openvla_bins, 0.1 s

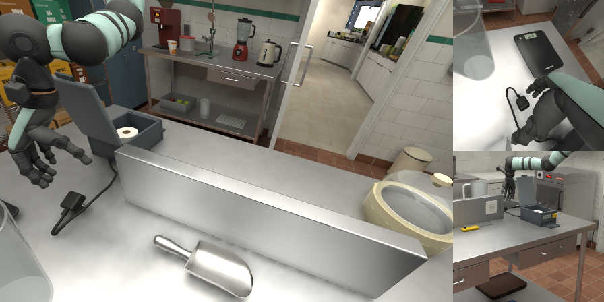R -338 39 426, 39 76 52, -90 44 3, 82, tips 15 -2 125, 25 95 126, 5 95 125, -15 96 122, -38 94 107. Base. Camera 441, 12 -81 -57

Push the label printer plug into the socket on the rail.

124 128 132 130 132 129 217 128 128 128 128 128 128 128 128 128 128 128 128 128 128 128 128 128 128
